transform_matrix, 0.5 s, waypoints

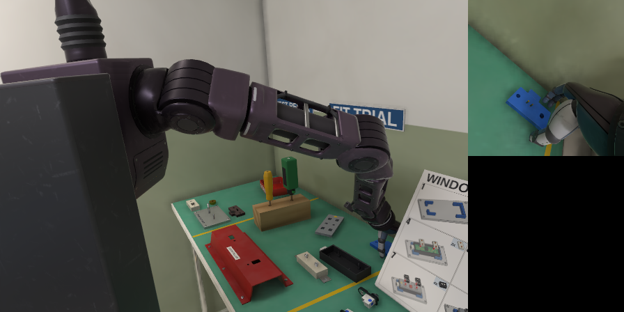R 419 -539 15, 0 0 -100, 56 -83 0, 54, tips 13 6 105, 20 73 105, 5 73 105, -8 34 55, -18 33 50. Base. Camera -395 -356 549, 92 27 -28, 24 -96 -11
matrix: 0.828 0.561 -0.002 0.419 0.561 -0.828 0.002 -0.539 -0.001 -0.003 -1.000 0.015; gripper: 0.054; thumb: 0.013 0.006 0.105; index: 0.020 0.073 0.105; middle: 0.005 0.073 0.105; ring: -0.008 0.034 0.055; little: -0.018 0.033 0.050
base: 0.000 0.000 0.000

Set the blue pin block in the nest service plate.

matrix: 0.828 0.561 -0.002 0.420 0.561 -0.828 0.000 -0.539 -0.001 -0.001 -1.000 0.011; gripper: 0.033; thumb: 0.013 0.017 0.105; index: 0.020 0.061 0.105; middle: 0.005 0.061 0.105; ring: -0.008 0.034 0.056; little: -0.017 0.033 0.049
